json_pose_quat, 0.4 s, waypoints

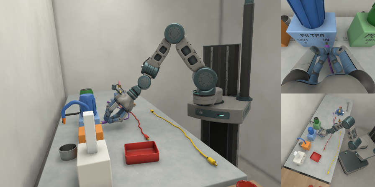R 539 -365 56, 60 -48 -63, -79 -28 -55, 5, tips 0 -9 158, 10 0 159, 0 15 156, -16 0 155. Base. Camera 1236 365 391, -79 -58 -21, -58 81 -6
{"arm": {"position": [0.539, -0.365, 0.056], "rotation": [0.023, -0.674, 0.601, -0.428], "gripper": 0.005, "thumb": [0.000, -0.009, 0.158], "index": [0.010, 0.000, 0.159], "middle": [0.000, 0.015, 0.156], "ring": [-0.016, 0.000, 0.155]}, "base": [0.000, 0.000, 0.000]}

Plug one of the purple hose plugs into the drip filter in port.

{"arm": {"position": [0.546, -0.366, 0.054], "rotation": [0.007, -0.646, 0.621, -0.444], "gripper": 0.000, "thumb": [0.000, -0.002, 0.155], "index": [0.001, 0.000, 0.153], "middle": [0.000, 0.009, 0.154], "ring": [-0.013, 0.000, 0.154]}}
